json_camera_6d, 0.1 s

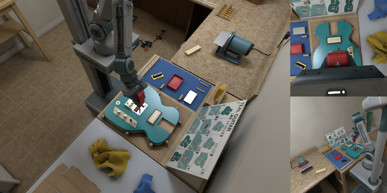R -26 15 882, 28 64 72, -59 70 -40, 42. Base. Camera 988, 1 -49 -87
{"arm": {"position": [-0.026, 0.015, 0.882], "rotation": [0.757, 0.312, -0.573, -0.591, 0.702, -0.398], "gripper": 0.042}, "base": [0.000, 0.000, 0.000]}

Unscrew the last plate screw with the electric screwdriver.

{"arm": {"position": [-0.024, 0.013, 0.881], "rotation": [0.759, 0.312, -0.571, -0.590, 0.700, -0.403], "gripper": 0.032}, "base": [0.000, 0.000, 0.000]}
